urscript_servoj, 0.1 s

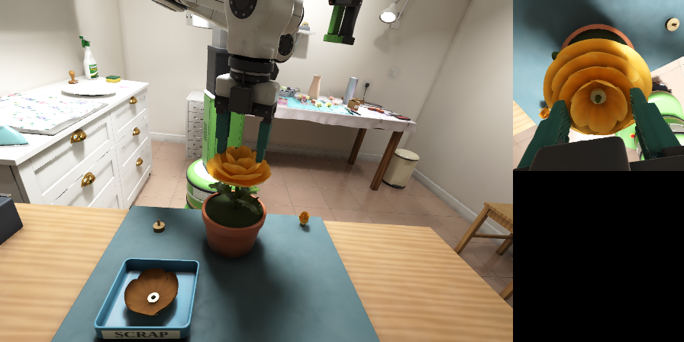R joints 80 104 -94 110 102 -82 68, 766 -282 229, 0 0 -100, -64 -77 0, 64. Torso joints 404. Camera 1136 -459 410, -76 44 -47, 43 89 14
servoj([1.3958, 1.8132, -1.6360, 1.9136, 1.7808, -1.4271, 1.1900])
rq_move(81)
set_torso([0.404])

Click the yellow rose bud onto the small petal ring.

servoj([1.3979, 1.8283, -1.6139, 1.9078, 1.8022, -1.4439, 1.1848])
